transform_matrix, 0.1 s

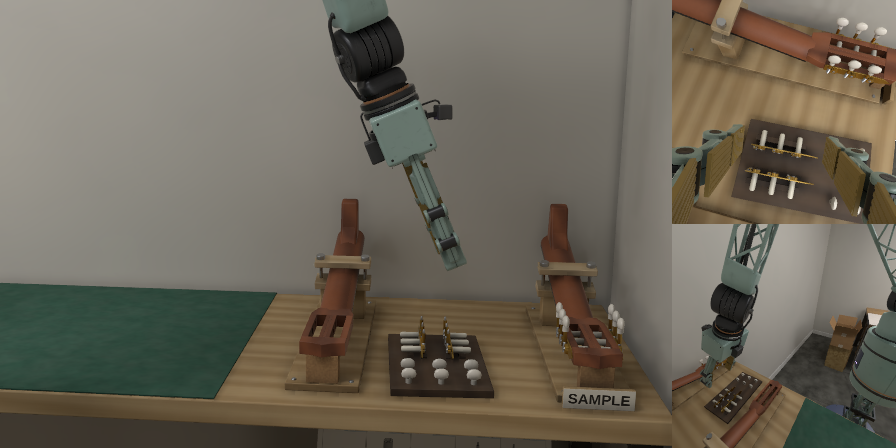R 667 548 185, 38 6 -92, 13 -99 -1, 94. Camera 632 -880 513, -10 97 -20, 99 10 1
matrix: 0.914 0.127 0.385 0.667 0.112 -0.992 0.061 0.548 0.389 -0.013 -0.921 0.185; gripper: 0.094

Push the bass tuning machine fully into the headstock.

matrix: 0.923 0.058 0.380 0.668 0.049 -0.998 0.034 0.560 0.381 -0.013 -0.924 0.136
